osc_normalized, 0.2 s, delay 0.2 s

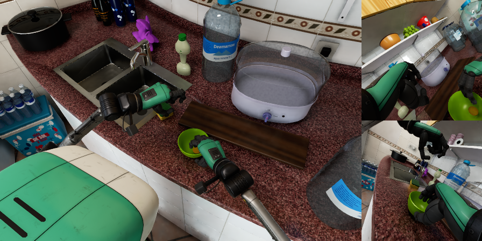R 449 -66 78, 24 49 -84, 67 55 51, 37, tips 15 21 124, 21 73 125, 4 73 125, -12 74 122, -27 76 109. L 520 22 219, 46 -41 -79, -58 54 -62, 16, tips 17 -25 106, 17 -69 108, 6 -43 74, -10 -40 66, -22 -39 60. Camera 56 -203 799, 56 26 -79, 38 -93 -4

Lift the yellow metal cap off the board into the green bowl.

[-0.009, -0.020, 0.104, 0.000, 0.000, 0.000, 0.21, 0.000, 0.000, 0.000, 0.000, 0.000, 0.000, 0.000, 0.000, 0.000, 0.000, 0.000, 0.000, 0.000, 0.000, 0.000, 0.000, 0.000, 0.000, 0.000, 0.000, 0.000, 0.66, 0.000, 0.000, 0.000, 0.000, 0.000, 0.000, 0.000, 0.000, 0.000, 0.000, 0.000, 0.000, 0.000, 0.000, 0.000]
